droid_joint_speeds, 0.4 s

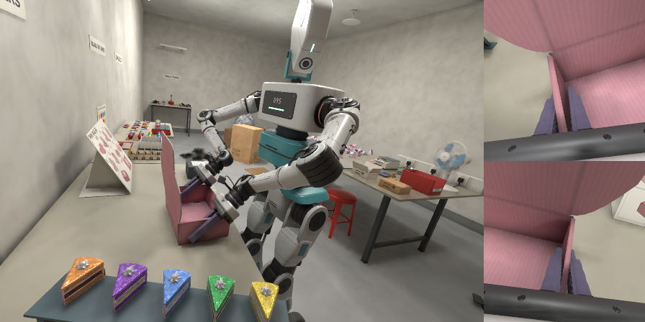R joints 63 32 -113 112 2 -80 106, 481 -129 782, 75 -4 -66, 1 -100 7, 10. L joints 67 32 -120 108 1 -70 104, 501 129 765, 75 -3 -66, -15 -98 -12, 16. Torso joints 387. Base. Camera 713 723 1236, -50 -82 -29, -87 48 13

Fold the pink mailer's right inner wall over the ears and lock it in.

[-0.06, -0.03, -0.01, -0.11, -0.04, 0.06, 0.01, 0.94, 0.00, 0.00, 0.00, 0.00, 0.01, 0.00, 0.00, 0.88, -0.001, 0.000, 0.000, 0.000]
